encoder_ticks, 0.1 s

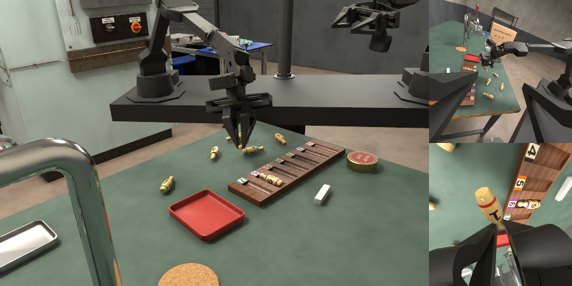R joints 43 42 67 -24 47 69, 551 -94 73, 52 8 -85, 18 96 20, 10. L joints 54 -25 138 -19 -7 -156, 289 145 282, 54 -80 -28, -81 -58 10, 66. Camera 1252 -4 399, -89 -19 -41, -18 98 -5
2537,2522,2813,1777,2580,2838,10,2658,1760,3623,1832,1965,273,66

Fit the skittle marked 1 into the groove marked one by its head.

2580,2529,2782,1798,2563,2726,7,2658,1760,3623,1832,1965,273,66
